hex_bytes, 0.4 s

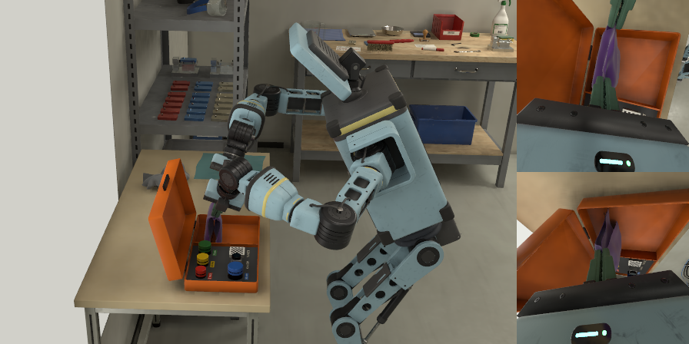R -99 932 1859, -30 83 -46, 94 34 -1, 2. L -101 932 1750, -29 84 47, 94 33 -2, 2. Base. Camera 1052, 1 41 91, 100 -3 0

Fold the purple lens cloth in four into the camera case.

8679BF8C78247F77EFFAD7999B18CA825803813FFF800800800
